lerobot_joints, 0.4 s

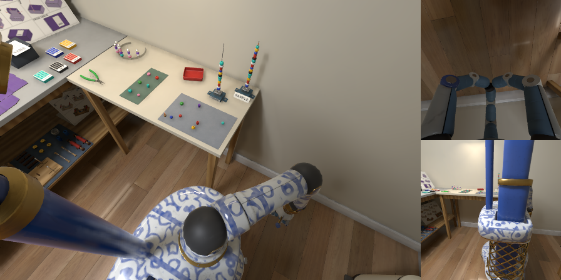R joints 35 87 -7 81 29 14 -114, 397 -291 360, -1 0 -100, 64 77 -1, 7, tips 0 -11 132, 10 6 131, -10 6 132. Torso joints 373. Base. Camera -22 -23 1479, 50 21 -84, 47 -88 6
{"j1.pos": 34.8, "j2.pos": 86.6, "j3.pos": -7.4, "j4.pos": 80.9, "j5.pos": 29.5, "j6.pos": 14.5, "j7.pos": -114.1, "grip.pos": 5, "thumb_x.pos": 0.0, "thumb_y.pos": -11.4, "thumb_z.pos": 131.9, "index_x.pos": 9.9, "index_y.pos": 5.6, "index_z.pos": 131.2, "middle_x.pos": -10.4, "middle_y.pos": 5.7, "middle_z.pos": 131.8, "t1.pos": 372.7, "forward.pos": 0.0, "left.pos": 0.0, "turn_left.pos": 0.0}

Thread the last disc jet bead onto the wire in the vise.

{"j1.pos": 34.9, "j2.pos": 87.8, "j3.pos": -7.3, "j4.pos": 79.6, "j5.pos": 28.9, "j6.pos": 14.5, "j7.pos": -113.5, "grip.pos": 0, "thumb_x.pos": 0.0, "thumb_y.pos": -9.9, "thumb_z.pos": 130.5, "index_x.pos": 8.0, "index_y.pos": 5.8, "index_z.pos": 131.2, "middle_x.pos": -5.0, "middle_y.pos": 3.2, "middle_z.pos": 127.8, "t1.pos": 414.3, "forward.pos": 0.0, "left.pos": 0.0, "turn_left.pos": 0.0}
